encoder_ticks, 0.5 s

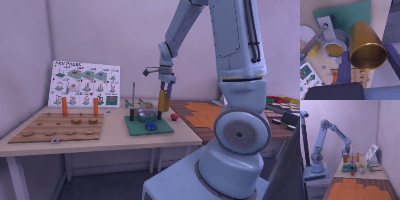R joints -17 14 -32 123 -4 53 72, 431 -71 195, 0 0 -100, -95 30 0, 55. Torso joints 450. Base. Camera -34 405 351, 72 -62 -30, -62 -77 10
1856,2207,1685,3449,2002,2653,2870,55,450,0,0,2048

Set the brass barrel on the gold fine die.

1825,2290,1708,3286,2007,2757,2936,45,450,0,0,2048
